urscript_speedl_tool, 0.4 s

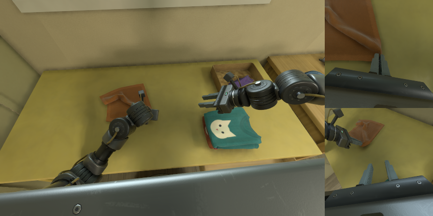R 178 486 346, -65 67 36, 49 0 87, 34. L -67 605 354, 6 86 51, 99 0 -12, 4. Base. Head -6 57. Camera 1454, 0 84 54, 100 0 0

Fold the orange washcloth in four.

speedl(in_tool([0.000, 0.000, 0.000, 0.00, 0.00, 0.00]), a=5) # right
rq_move(175) # right
speedl(in_tool([-0.030, 0.049, -0.013, -0.03, -0.02, 0.05]), a=5) # left
rq_move(255) # left
set_base([0.000, 0.000, 0.000])
set_head([0.00, 0.00])
